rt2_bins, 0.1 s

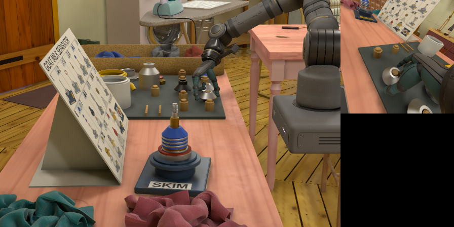R 368 -173 850, -20 36 -91, 87 50 1, 43, tips 12 1 104, 13 78 105, 5 37 62. Base. Camera 466 1541 1343, 1 -95 -31, -100 -1 0

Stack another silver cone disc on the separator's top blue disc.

0 128 128 128 128 128 128 127 128 130 128 128 126 128 128 128 128 128 128 128
